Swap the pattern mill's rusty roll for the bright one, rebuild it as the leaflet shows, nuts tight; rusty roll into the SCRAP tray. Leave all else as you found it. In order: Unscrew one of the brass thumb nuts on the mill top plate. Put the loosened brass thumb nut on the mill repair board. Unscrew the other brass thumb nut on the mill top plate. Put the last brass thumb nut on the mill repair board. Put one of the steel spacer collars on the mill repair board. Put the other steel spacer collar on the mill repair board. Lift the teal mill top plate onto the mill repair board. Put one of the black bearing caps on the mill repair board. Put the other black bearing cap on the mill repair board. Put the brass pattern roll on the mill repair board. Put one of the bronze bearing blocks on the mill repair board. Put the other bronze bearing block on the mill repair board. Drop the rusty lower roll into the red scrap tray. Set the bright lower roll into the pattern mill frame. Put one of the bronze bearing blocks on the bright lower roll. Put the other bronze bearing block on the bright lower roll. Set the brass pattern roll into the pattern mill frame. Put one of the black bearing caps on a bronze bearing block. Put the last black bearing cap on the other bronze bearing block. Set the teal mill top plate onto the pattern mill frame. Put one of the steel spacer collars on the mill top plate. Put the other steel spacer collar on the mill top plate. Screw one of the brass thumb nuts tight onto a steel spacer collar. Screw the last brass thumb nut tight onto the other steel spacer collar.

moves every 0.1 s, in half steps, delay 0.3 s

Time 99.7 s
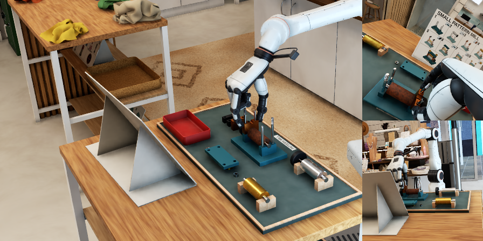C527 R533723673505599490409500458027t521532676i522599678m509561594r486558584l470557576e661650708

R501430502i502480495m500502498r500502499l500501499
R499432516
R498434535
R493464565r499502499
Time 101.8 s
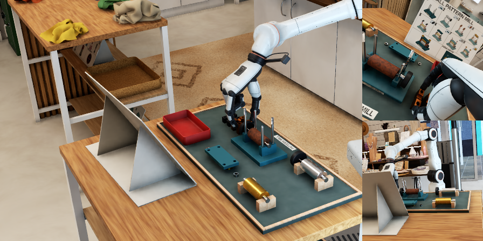C527 R530736694505599490409500457028t521532677i522600678m509564589r485561579l469559572e655650708

R503500501t500499500i500502500
R503478501503500501500t500498500i500502500
R504448500506500503500t500502500i500499500m500498512r500496511l501497509
R504420495515500508500t501509499i501492499m500498515r501496513l501497511
R508404489524500512500t501516497i501485497m500499508r500498507l501498506
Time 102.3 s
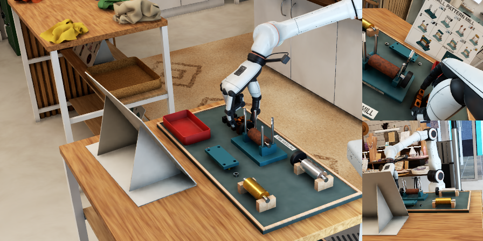C527 R530735694505599491410500457032t521530677i521603678m509564589r485561579l469559572e655650708

R510398479531500513500t499500500i499500500m499500506r500499504l501499504
R513402469532500515500t499494501r500500503l500500502
R516426444532500515500i499507502
R522452421531500513500m500500501l500500501
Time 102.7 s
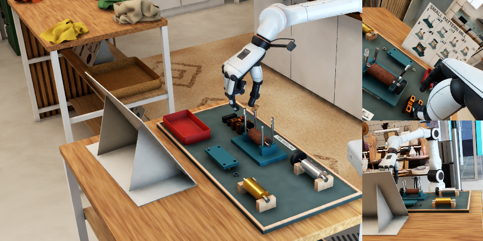C527 R531717693498600504410500457015t522541675i522592676m509562601r486557590l470556582e662650708

R525480406531500513500
R527498400531500513500
R524514416526500511500
R516524440518500509500
